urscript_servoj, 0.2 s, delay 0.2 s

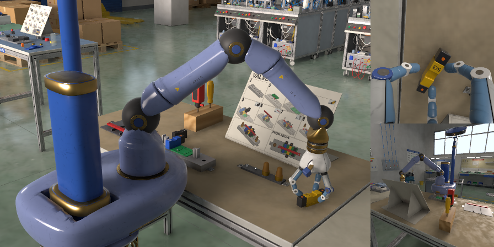R joints 48 46 0 90 0 44 -121, 409 -389 31, 0 -1 -100, 29 96 -1, 56, tips 0 -36 141, 31 17 140, -31 18 139. Torso joints 577. Base. Camera -710 -935 716, 67 65 -36, 70 -71 0
servoj([0.8330, 0.7979, -0.0063, 1.5628, -0.0006, 0.7726, -2.1173])
rq_move(155)
set_thumb([0.000, -0.036, 0.141])
set_index([0.031, 0.017, 0.140])
set_middle([-0.031, 0.018, 0.139])
set_torso([0.577])
set_base([0.000, 0.000, 0.0000])

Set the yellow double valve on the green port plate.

rq_move(172)
set_thumb([0.000, -0.033, 0.146])
set_index([0.026, 0.016, 0.142])
set_middle([-0.027, 0.015, 0.142])
